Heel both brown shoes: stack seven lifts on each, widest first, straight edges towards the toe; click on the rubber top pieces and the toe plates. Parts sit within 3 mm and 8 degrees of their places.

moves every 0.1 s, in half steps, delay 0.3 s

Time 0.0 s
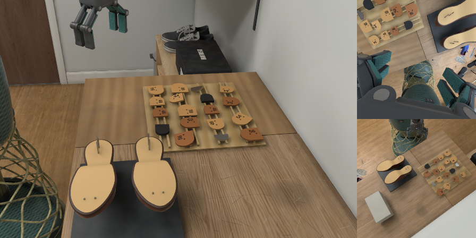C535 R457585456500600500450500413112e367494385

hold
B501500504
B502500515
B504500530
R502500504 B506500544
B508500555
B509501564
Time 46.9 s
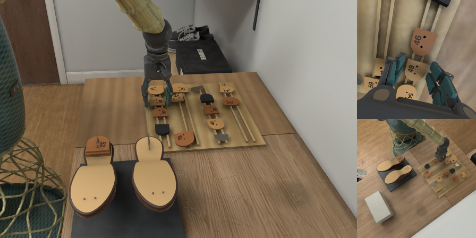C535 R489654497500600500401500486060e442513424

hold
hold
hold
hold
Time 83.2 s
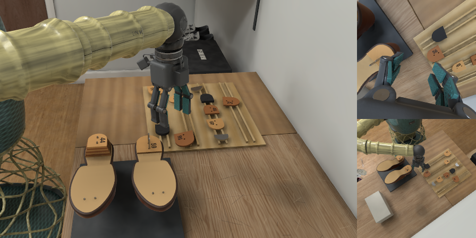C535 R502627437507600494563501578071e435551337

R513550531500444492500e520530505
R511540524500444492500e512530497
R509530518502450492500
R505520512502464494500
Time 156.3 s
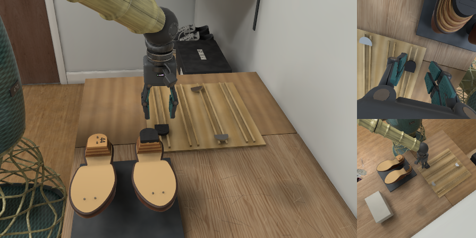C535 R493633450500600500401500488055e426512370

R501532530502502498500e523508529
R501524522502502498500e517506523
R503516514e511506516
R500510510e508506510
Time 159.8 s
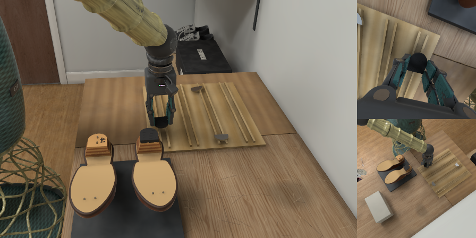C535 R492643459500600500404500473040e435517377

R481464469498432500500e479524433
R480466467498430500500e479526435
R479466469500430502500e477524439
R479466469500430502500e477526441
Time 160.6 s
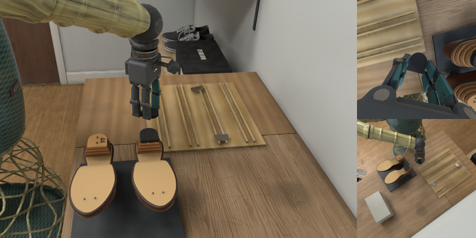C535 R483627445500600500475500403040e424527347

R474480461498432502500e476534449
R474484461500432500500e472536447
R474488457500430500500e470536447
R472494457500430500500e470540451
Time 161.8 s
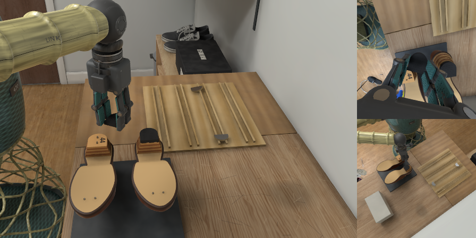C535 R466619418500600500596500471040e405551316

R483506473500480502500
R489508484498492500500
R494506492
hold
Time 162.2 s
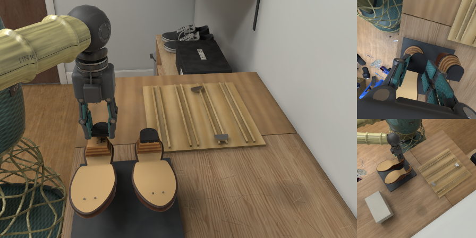C535 R460620409500600500599500511040e397560308

R500500500
hold
hold
R498504500
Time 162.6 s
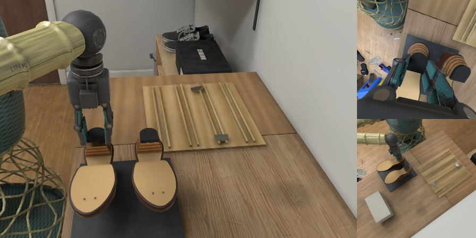C535 R459621407500600500599500515041e394562306

R498510500
R500510500
R500510502
R500510502
R500512500
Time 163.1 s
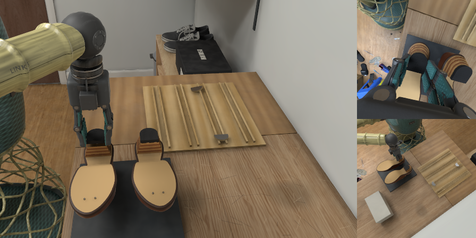C535 R459622407500600500599500514041e394562306

R500518500
R500526500498500500500
R500528500496500500500
R500532500
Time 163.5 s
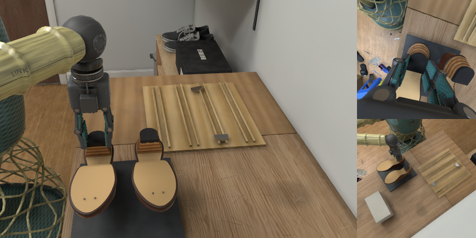C535 R459624407500600500599500514041e394563306

hold
hold
hold
R500520500500500502500
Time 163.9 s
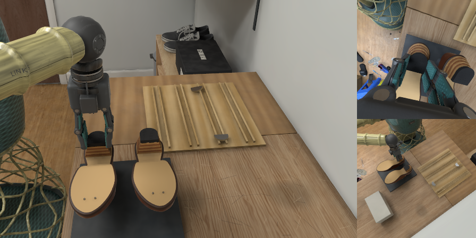C535 R459624407501600500599499514041e395562306

R500510500502500504500
R500502500
R500498500
R500496500
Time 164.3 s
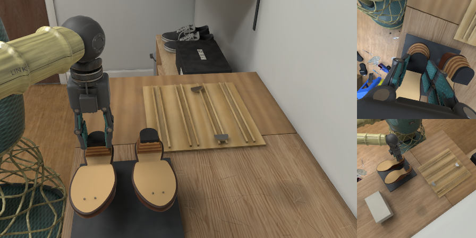C535 R459624407502600499599499514042e395562306

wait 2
R500498500502500502512
hold
R500492500
R500486502
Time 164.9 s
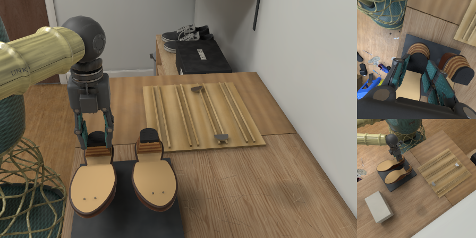C535 R459624407501600499599499514042e394562306

R505482512e510492508
R511482524500502502482e525484517
R522486541500508502500
R529494559502514500500
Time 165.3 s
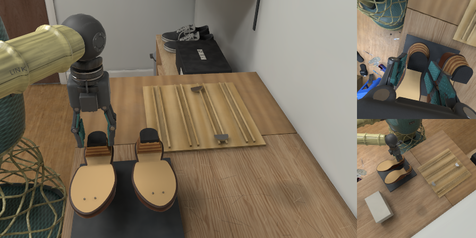C535 R459622407500600500599500514054e394562306

R536500576504522500500
R544504586506530500500e571456561
R548510590506534500500e573462565
R548516592508536500500e571468569
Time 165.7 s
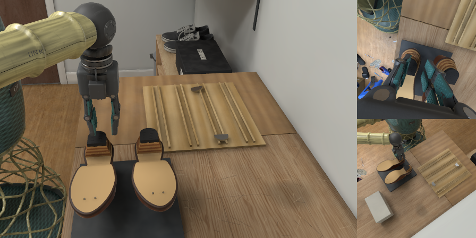C535 R463619415500600501600500508036e402555312

R546520592508536500500e567470571
R544524592508536498500e565476571
R546526592508536498500e563480573
R546526590508534498500e562482575
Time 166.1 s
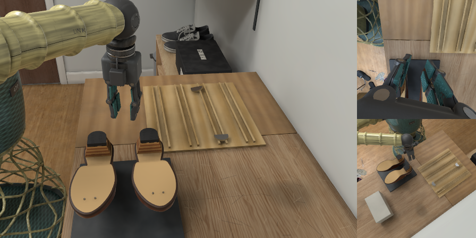C535 R474621434500600505599501484036e418546327

R546526590508534496500e558484577
R546528590506536496500e556486584
R548528590506536496500e552488586
R548526590508536496500e548488586
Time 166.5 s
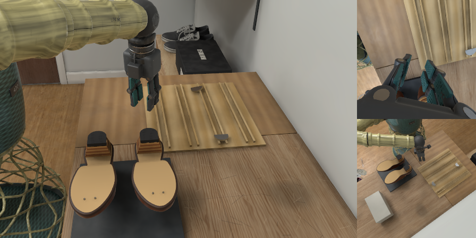C535 R484627454502600509591502458036e433541344

R546526590508534496500e544488588
R546526590506534494500e540490594
R548526590506536494500e536492596
R548526590506536494500e535494599
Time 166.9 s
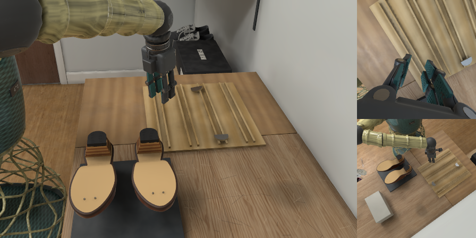C535 R496633477508599512574502433036e448537368

R546526588506536494500e531496601
R544524584506536494500e525496599
R540520576504534492500e516494595
R537518568504534492500e510494592
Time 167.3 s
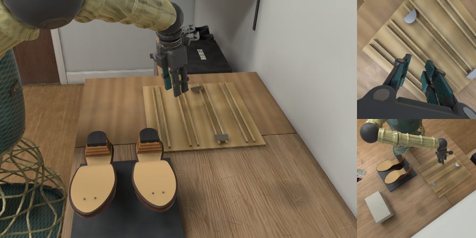C535 R506639494514598513557503418036e455536384

R533516557504536492500e504492584
R528514549504536492500e500490576
R522510539502534492500e495488568
R515506529502530494500
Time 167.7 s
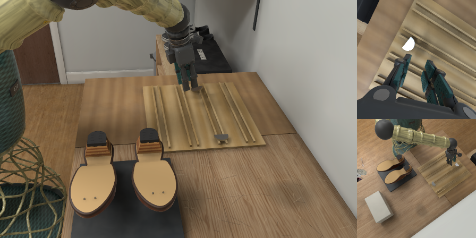C535 R515644511521597511533503406036e459535406

R511504520502522496500
R506504510502514496500
R504502504
hold
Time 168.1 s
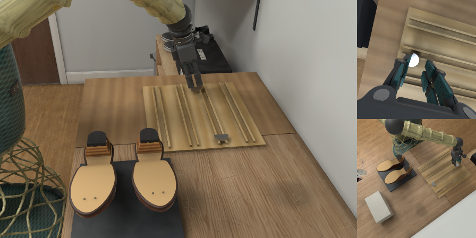C535 R520646520528596506508504400036e459534421

hold
hold
R500508502498500498500
R504518504498498498500
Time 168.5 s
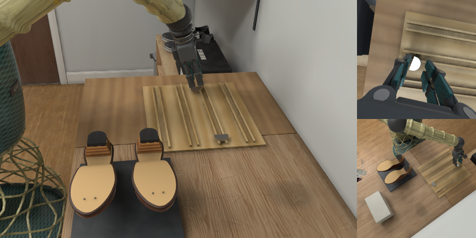C535 R521647521530595505502504400036e458533424

R506526504498498498500
R508530502498498498500
R508522502e508514508
R504514502e506510502
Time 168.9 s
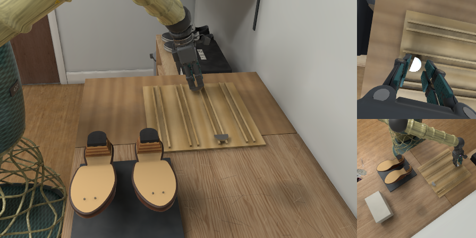C535 R521649522530595504503503400036e459533426

R502506500e502504500
Re500500500
R500498500500500498478
R500500500
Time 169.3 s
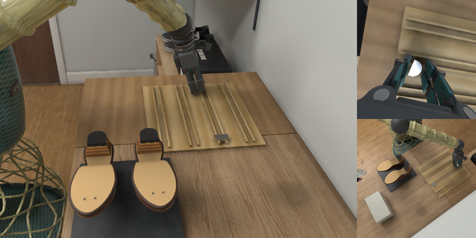C535 R523654522531595503504502400036e460536428

R498500500500500500500
hold
hold
hold
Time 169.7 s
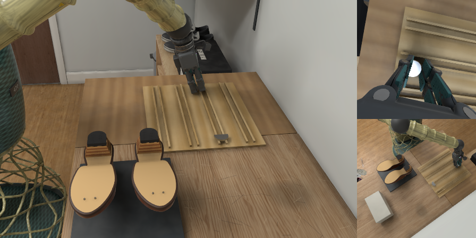C535 R523654522532595503504502400024e460536428

R498492500
R494482498
R488468491e491484480
R483460477
R478460453500500504500
